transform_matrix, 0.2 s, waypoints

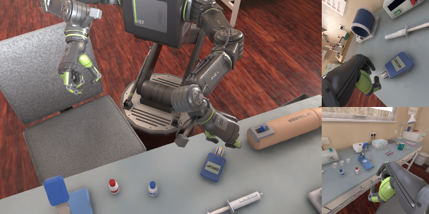R 635 70 184, 19 55 -81, 98 -17 11, 21, tips 17 22 106, 16 73 108, 6 44 74, -10 41 66, -22 40 59. L 562 460 44, -26 3 -97, 2 -100 -3, 9, tips 17 -30 107, 18 -64 108, 6 -44 74, -10 -40 66, -22 -39 60. Camera 1031 474 720, -59 -27 -76, -41 91 -1
right matrix: 0.078 0.978 0.192 0.635 0.814 -0.173 0.554 0.070 0.575 0.113 -0.810 0.184; gripper: 0.021; thumb: 0.017 0.022 0.106; index: 0.016 0.073 0.108; middle: 0.006 0.044 0.074; ring: -0.010 0.041 0.066; little: -0.022 0.040 0.059
left matrix: 0.966 0.020 -0.258 0.562 0.028 -0.999 0.027 0.460 -0.257 -0.033 -0.966 0.044; gripper: 0.009; thumb: 0.017 -0.030 0.107; index: 0.018 -0.064 0.108; middle: 0.006 -0.044 0.074; ring: -0.010 -0.040 0.066; little: -0.022 -0.039 0.060

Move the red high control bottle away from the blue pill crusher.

right matrix: 0.078 0.978 0.192 0.635 0.814 -0.174 0.555 0.070 0.576 0.113 -0.810 0.184; thumb: 0.016 0.021 0.106; little: -0.021 0.040 0.058
left matrix: 0.994 -0.041 -0.100 0.582 -0.040 -0.999 0.006 0.435 -0.100 -0.002 -0.995 0.059; gripper: 0.015; thumb: 0.017 -0.026 0.107; index: 0.017 -0.068 0.108; little: -0.021 -0.039 0.059
